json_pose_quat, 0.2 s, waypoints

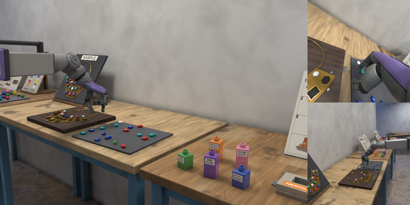R 785 -50 77, 0 0 -100, 82 -58 0, 12, tips 15 26 121, 15 69 123, 7 36 87, -9 31 78, -18 32 70. Base. Camera -114 -868 363, 84 51 -21, 52 -86 0
{"arm": {"position": [0.785, -0.050, 0.077], "rotation": [0.001, -0.887, -0.461, 0.002], "gripper": 0.012, "thumb": [0.015, 0.026, 0.121], "index": [0.015, 0.069, 0.123], "middle": [0.007, 0.036, 0.087], "ring": [-0.009, 0.031, 0.078], "little": [-0.018, 0.032, 0.070]}, "base": [0.000, 0.000, 0.000]}

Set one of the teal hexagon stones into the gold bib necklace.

{"arm": {"position": [0.775, -0.109, 0.075], "rotation": [-0.003, -0.853, -0.521, 0.002], "thumb": [0.015, 0.025, 0.121], "middle": [0.007, 0.036, 0.086]}}
